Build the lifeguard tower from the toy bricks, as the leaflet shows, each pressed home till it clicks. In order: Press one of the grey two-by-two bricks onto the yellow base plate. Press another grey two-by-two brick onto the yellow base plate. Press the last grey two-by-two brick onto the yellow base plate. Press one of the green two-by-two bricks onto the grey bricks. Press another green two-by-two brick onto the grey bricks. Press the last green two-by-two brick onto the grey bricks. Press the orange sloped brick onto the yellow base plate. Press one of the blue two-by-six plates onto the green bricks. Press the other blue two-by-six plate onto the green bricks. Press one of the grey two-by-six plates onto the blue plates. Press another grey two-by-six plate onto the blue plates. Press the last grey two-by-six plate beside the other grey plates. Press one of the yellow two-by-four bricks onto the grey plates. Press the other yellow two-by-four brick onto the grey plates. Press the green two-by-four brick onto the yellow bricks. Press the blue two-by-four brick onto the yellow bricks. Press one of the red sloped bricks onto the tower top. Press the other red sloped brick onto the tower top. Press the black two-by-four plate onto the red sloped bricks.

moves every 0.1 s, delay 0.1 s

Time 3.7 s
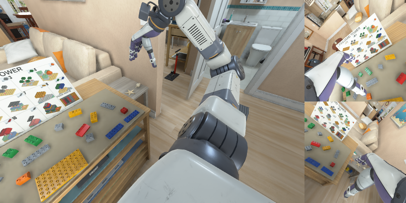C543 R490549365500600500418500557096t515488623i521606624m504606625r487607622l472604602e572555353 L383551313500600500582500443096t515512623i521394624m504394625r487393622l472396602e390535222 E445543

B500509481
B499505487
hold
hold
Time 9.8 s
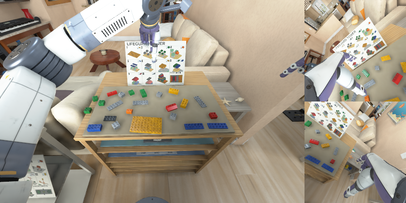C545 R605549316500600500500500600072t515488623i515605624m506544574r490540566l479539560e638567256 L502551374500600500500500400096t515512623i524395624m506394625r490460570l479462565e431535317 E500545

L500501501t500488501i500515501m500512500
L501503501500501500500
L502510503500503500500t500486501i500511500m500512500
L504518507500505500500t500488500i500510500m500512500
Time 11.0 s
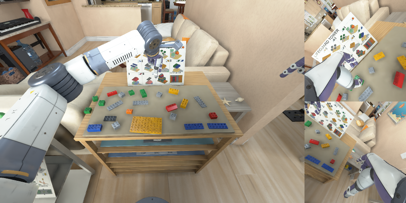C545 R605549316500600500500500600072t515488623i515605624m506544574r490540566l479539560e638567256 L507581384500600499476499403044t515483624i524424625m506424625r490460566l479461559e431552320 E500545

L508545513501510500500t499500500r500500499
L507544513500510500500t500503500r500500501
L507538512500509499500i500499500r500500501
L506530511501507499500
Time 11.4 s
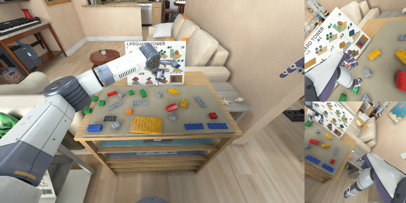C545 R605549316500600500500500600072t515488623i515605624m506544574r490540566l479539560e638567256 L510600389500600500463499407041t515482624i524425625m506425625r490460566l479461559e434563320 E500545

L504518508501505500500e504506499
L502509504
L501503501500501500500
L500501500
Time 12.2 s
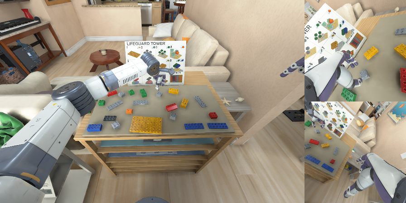C545 R605549316500600500500500600072t515488623i515605624m506544574r490540566l479539560e638567256 L512609393500600500456500410042t515482624i524425625m506425625r490460566l479461560e436566319 E500545

L500515499
L500522499500501500500
L500524500t500495500i500505500m501505500
L500522500
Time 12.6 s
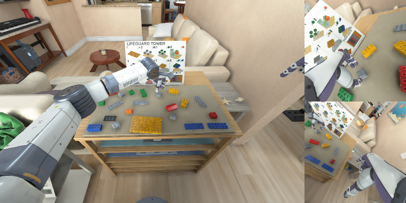C545 R605549316500600500500500600072t515488623i515605624m506544574r490540566l479539560e638567256 L512615393500600500455500411042t515482624i524425625m506425625r490460566l479461560e436569319 E500545

L500518500t500495500i500505500m500505500
L500511500t500496500i500505500m500505500
L499506500t500496500i500505500m500505500
Lt500496500i500505500m500505500
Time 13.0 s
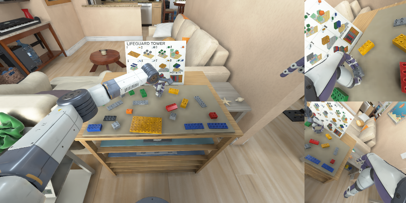C545 R605549316500600500500500600072t515488623i515605624m506544574r490540566l479539560e638567256 L512621393500600500455500411030t515476624i524431626m506431625r490460566l479461560e437573318 E500545

L500501499500501500500t500499500i500501500m500501500
Lt500495499i499503499m500502499r500500498l500500498
Lt500493498m500503498r500500497l500500497
Lt500492498i499505498m500505498
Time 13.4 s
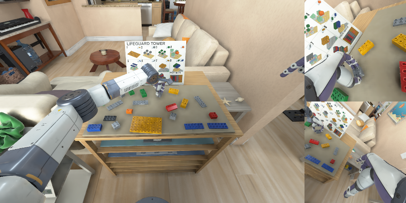C545 R605549316500600500500500600072t515488623i515605624m506544574r490540566l479539560e638567256 L512621393500600500454500411028t515476624i524432626m507432625r490460565l479461559e436573318 E500545

Li500505499r500500497l501500497
Lt501493499r500500497
Ll501499498
Lr500500497l500499498
L500500500
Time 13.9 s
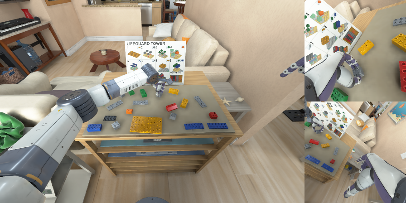C545 R605549316500600500500500600072t515488623i515605624m506544574r490540566l479539560e638567256 L512622392500600500454500411028t515475624i524433625m507432625r490460561l479460555e436573318 E500545

L500498500
L499493498500499500500m499504499r500499498l500499498
L498487493500498500500
L494485483500496500500
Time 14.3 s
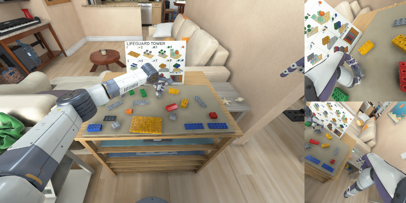C545 R605549316500600500500500600072t515488623i515605624m506544574r490540566l479539560e638567256 L512620392500600500455500411028t515476624i524433625m506433625r490460559l479459553e436573318 E500545

L491486469500493500500r500499499e473494497
L487490457500489500500e468496495
L485495448500487500500
L483499443500486500500
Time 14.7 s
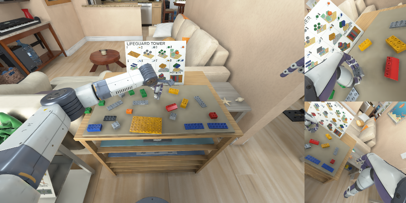C545 R605549316500600500500500600072t515488623i515605624m506544574r490540566l479539560e638567256 L508615378500600501465501406028t515476624i524433625m506433625r490459558l479459552e426571317 E500545

L483500441500486501500
L483501444499486501500e482504493
L484502446499487501500e486504494
L487503456499489501500e491503496
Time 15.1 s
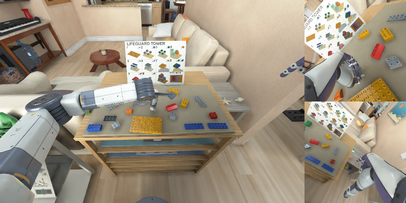C545 R605549316500600500500500600072t515488623i515605624m506544574r490540566l479539560e638567256 L501615355500600501485501401028t515476624i524433625m506433625r490458557l479459552e416574313 E500545

L492504470499493501500e497506497
L496507484499496501500e499506498
L498509493
L499507498
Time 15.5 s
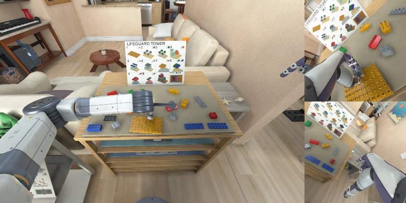C545 R605549316500600500500500600072t515488623i515605624m506544574r490540566l479539560e638567256 L498617344499600501494501400028t515476624i524433625m506433625r490458557l479459552e413576312 E500545

L500504500
hold
hold
hold
L500501499499501500500
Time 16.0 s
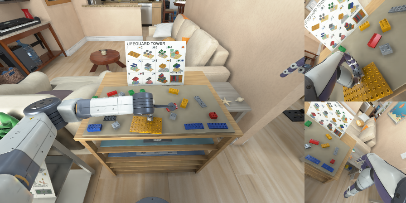C545 R605549316500600500500500600072t515488623i515605624m506544574r490540566l479539560e638567256 L497618343499600501494501400028t515476624i524433625m506433625r490458557l479459552e413577311 E500545

L500502499499502500500
hold
L500502500
L500502500
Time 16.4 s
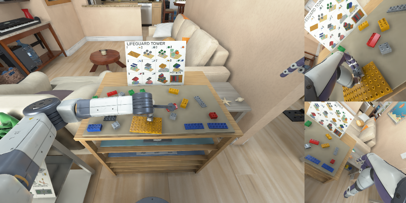C545 R605549316500600500500500600072t515488623i515605624m506544574r490540566l479539560e638567256 L497619343499600500492500400028t515476624i524433625m506433625r490458557l479459552e412577311 E500545

L500503500
hold
hold
L500505500t500488498i499506499m500504499r499499500
L500508500t501478494i498511497m500509497r499499501l500500501
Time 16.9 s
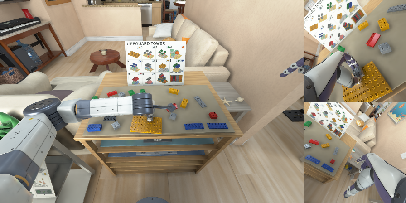C545 R605549316500600500500500600072t515488623i515605624m506544574r490540566l479539560e638567256 L497619343499600500492500400028t515476624i524433625m506433625r490458557l479459552e412577311 E500545

L500511500t503468488i498516495m500514495r500499500
L499513500t503467488i498516495m500515495r500499499l500499500
L499512500i498517495l500499499
Li498516495m499515494
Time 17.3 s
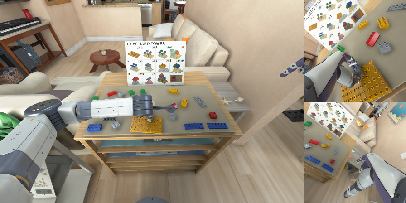C545 R605549316500600500500500600072t515488623i515605624m506544574r490540566l479539560e638567257 L497621344499600501492501400025t515475624i524434625m507434624r490457558l478459553e412579311 E500545

L500508500r500500499l500500499
L500505500
L500503500
L500502500
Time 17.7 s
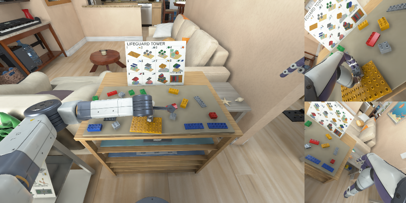C545 R605549316500600500500500600072t515488623i515605624m506544574r490540566l479539560e638567257 L497621344499600501492501400025t515475624i524434625m507434625r490457557l478458551e412579311 E500545

hold
L500502500
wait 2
L500501500t501483496i499508498m499508498
L500500500t500499500i500501500m500501500
Lt500502500i500498500m500498500
L500499500t500504500i500496500m500496500
L500496499t500507500i500491500m500491500r500501502l500501501
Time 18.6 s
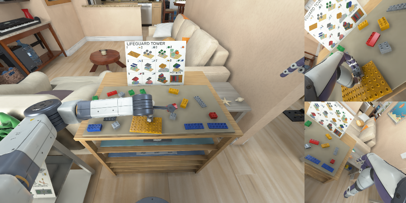C545 R605549316500600500500500600072t515488623i515605624m506544574r490540566l479539560e638567256 L497620343499600500492500400029t515477625i524433625m506433625r490457556l478458551e412578311 E500545

L500490500i500491500m500491500r500502504l500500503
L504481501500502500500t500503500i500495500m500495500r500501504l500501504e503487505
L510474501500503500500r500503504l501503504
L523475503500506499500r500501505l501502505
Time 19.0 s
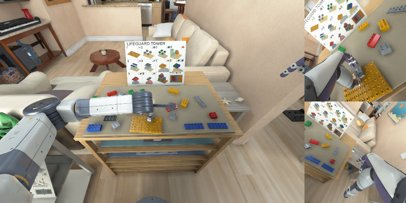C545 R605549316500600500500500600072t515488623i515605624m506544574r490540566l479539560e638567256 L498616343499600500491500400044t515483625i524424625m506424625r490459560l478459554e413576312 E500545

L536482505500509499500
L547492507500512500500r500499504
L552499507500514500500r500500502l500500502e538497510
L548504506500513499500e536496508
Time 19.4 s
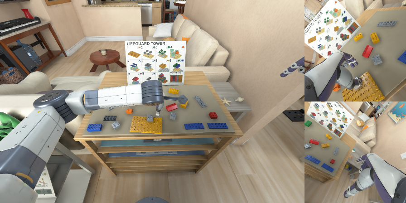C545 R605549316500600500500500600072t515488623i515605624m506544574r490540566l479539560e638566256 L511609345500600500479500402043t515482625i524424625m506424625r490460565l478461558e423572316 E500545

L539506505500511499500e529498505
L525506503500507499500e518503502
L513504502
L504502501
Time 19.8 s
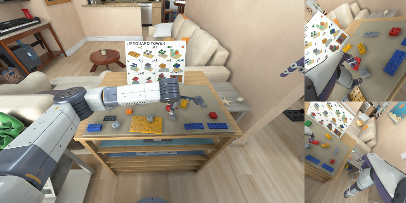C545 R605549316500600500500500600072t515488623i515605624m506544574r490540566l479539560e638566256 L527610347500600499464499407043t515482625i524424625m506424625r490460566l478461560e435571318 E500545

hold
L500500500
L500500500500501500500
hold
L500500500500500500500
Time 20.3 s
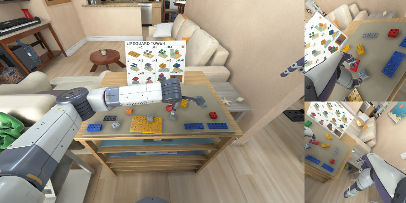C545 R605548316500600500500500600072t515488623i515605624m506544574r490540566l479539560e638566256 L529611347500600500463500407043t515482625i524424625m506424625r490460566l478461560e436572318 E500545

L500504500
L500510499
L500516500
L500519500501500500500
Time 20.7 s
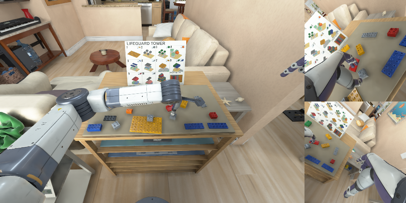C545 R605548316500600500500500600072t515488623i515605624m506544574r490540566l479539560e638566256 L529612347500600499463500407043t515482625i524424625m506424625r490460566l478461560e436573318 E500545

L499519500t500494500i500505500m500505500
L499517500
L500512500i500505500m500505500
L500508500t500495500i500505500m500505500
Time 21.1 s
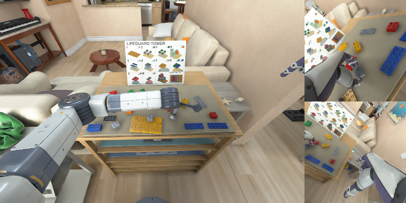C545 R605548316500600500500500600072t515488623i515605624m506544574r490540566l479539560e638566256 L529620347500600500463500407035t515478625i524428625m506428625r490460566l478461560e436577317 E500545

Lt500495500i500505500m500505500
Lt500495500i500505500m500505500
Lt500497499i500501499m500501499
Lt501493498i499503499m500502499r500499498l501500498
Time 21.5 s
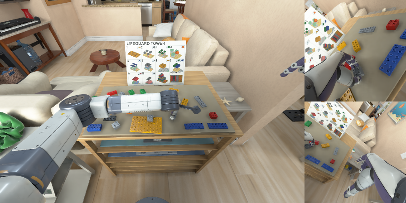C545 R605548316500600500500500600072t515488623i515605624m506544574r490540566l479539560e638566256 L529622347500600500463501407028t515475625i524432626m506432626r490460566l478461560e436578317 E500545

Lt501492498r500500497
Lt501492498i499504499m500504499l501499497
Lr500500497l501500497
Lr500500497
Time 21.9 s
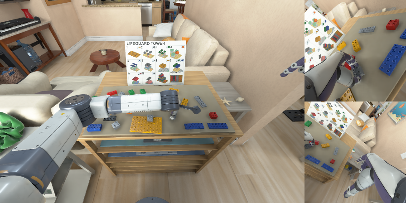C545 R605548316500600500500500600072t515488623i515605624m506544574r490540566l479539560e638566256 L529622347500600500463500407028t515474624i524432625m507432625r490460563l479461557e436578317 E500545

Lr500500497l500500498
Lr500500497l500500498
L500498500
L499494500t500492499r500499498l500499498
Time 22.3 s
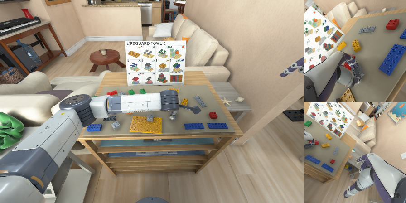C545 R605548316500600500500500600072t515488623i515605624m506544574r490540566l479539560e638566256 L529622347500600500463500407028t515475624i524432625m507432625r490460560l479461554e436578317 E500545

L493486499500499500500
L484481499500497501500
L468480498500494501500r499499499l500499499e473488499
L452484497500492500500e460489495
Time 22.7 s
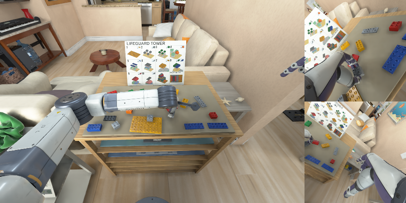C545 R605548316500600500500500600072t515488623i515605624m506544574r490540566l479539560e638566256 L524616347500600501466500406028t515475625i524432625m507432625r490459558l479460553e433576317 E500545

L440490496501490500500e450493489
L436496496501489501500e448498484
L436500496500489501500e449499480
L440503496500489501500e452499478
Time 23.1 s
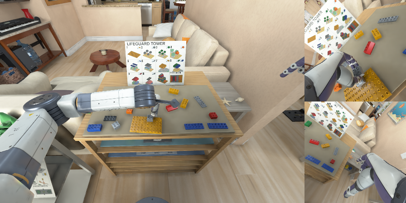C545 R605549316500600500500500600072t515488623i515605624m506544574r490540566l479539560e638567256 L500612345500600502480502402028t515475625i524432625m507432625r490459558l478459552e415573313 E500545

L451506497500491501500
L467509497500494501500
L483512499
L494513500
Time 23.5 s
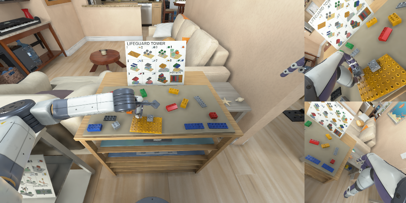C545 R605548316500600500500500600072t515488623i515605624m506544574r490540566l479539560e638566256 L482615344499600502491502400028t515475625i524432625m507432625r490459558l478459552e399573305 E500545

L499509500
L500505500
L500502500
hold
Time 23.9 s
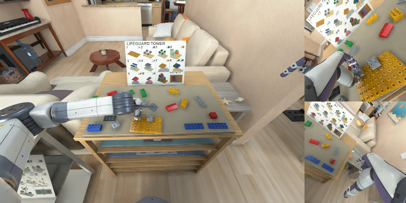C545 R605549316500600500500500600072t515488623i515605624m506544574r490540566l479539560e638566256 L481618344498600502491502400028t515475625i524432625m507432625r490459558l478459552e397575303 E500545

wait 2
L500501500499499500500
L499502500498499500500
hold
L500502500
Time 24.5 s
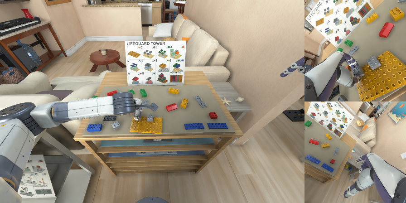C545 R605549316500600500500500600072t515488623i515605624m506544574r490540566l479539560e638566256 L481619344498600501492500400028t515475625i524432625m507432625r490459558l478459552e397575303 E500545

L500502500
L500503500
hold
hold
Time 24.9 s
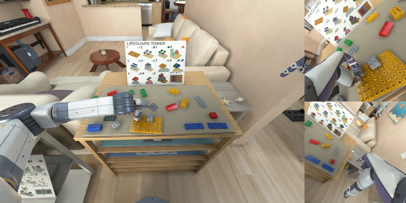C545 R605549316500600500500500600072t515488623i515605624m506544574r490540566l479539560e638566256 L481619344498600500492500400028t515475625i524432625m507432625r490459558l478459552e397576303 E500545

hold
L500504500t501485496i500507499m499508498r500499500
L500507500t502474491i499512497m499513495
L500510500t503467488i498516496m499515494
L500513500t503468488r500499499l500500499
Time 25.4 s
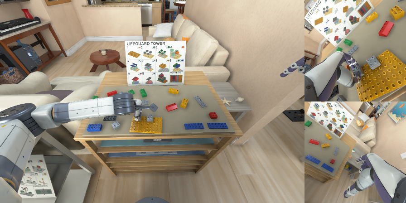C545 R605549316500600500500500600072t515488623i515605624m506544574r490540566l479539560e638566256 L481620344498600501492500400026t515474624i524432625m506433625r490458558l478459552e397576303 E500545

L500512501m499516494
Lm500515494r500499498
L499507500i498516495l500499499
L499504500
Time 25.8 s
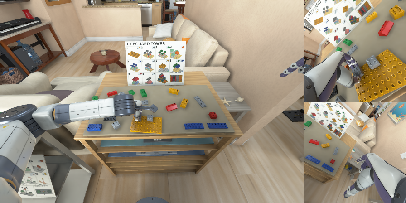C545 R605549316500600500500500600072t515488623i515605624m506544574r490540566l479539560e638567257 L481621345499600501492501400025t514474624i523433625m506433624r490457557l478459551e397577304 E500545

L500503500
L500501500499500500500
hold
hold
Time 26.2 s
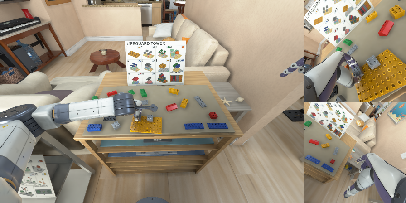C545 R605549316500600500500500600072t515488623i515605624m506544574r490540566l479539560e638566256 L481621344499600500492500400025t515474624i523433625m507433625r490457556l478458551e397577303 E500545

L500500500t503475492i499512497m499511496
Lt501491498i500504499m500504499
L500499500t500501500i500499500m500499500
Lt500503500i500497500m500497500
L500497500t500505500i499495500m500495500
L500493500t500508500i500491500m500491500r500502504l501502503
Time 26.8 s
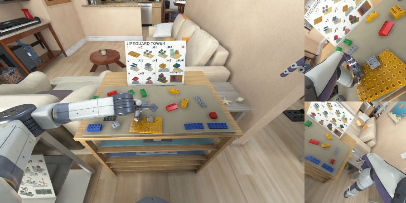C545 R605549316500600500500500600072t515488623i515605624m506544574r490540566l479539560e638566256 L481620344499600500492500400031t515477625i524431625m507431625r490457556l478458551e397577303 E500545

L500486501t500506500i500494500m500495500r500501503l501503505
L499479502t500503500i500497500r500502507l501503505e498487503
L494476509500503500500r500500504l500501505e493484500
L487478519500507500500i500501500r500500504e487484495
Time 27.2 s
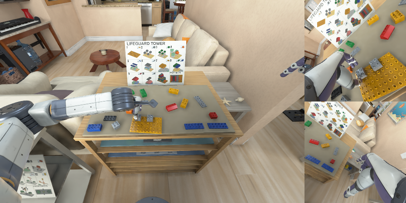C545 R605549316500600500500500600072t515488623i515605624m506544574r490540566l479539560e638566256 L481614345499600500492500400043t515483625i524424625m507425625r490459561l478461555e397574304 E500545

L478486534500511500500t500499500r500500502l500499503e482486490
L470492546500514499500r500500502l501500502
L465497552500516499500
L463499555500518499500r500500502
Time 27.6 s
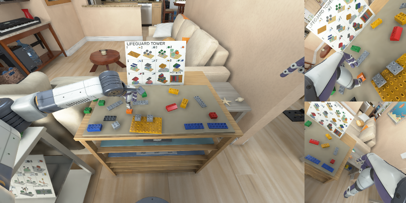C545 R605549316500600500500500600072t515488623i515605624m506544574r490540566l479539560e638567256 L471609359499600500475499403042t515482625i524425625m507425625r490459564l479461559e391568301 E500545

L463502556500518499500r500501501
L464504555500518499500r500501501
L468505550501516499500
L473506542501514499500
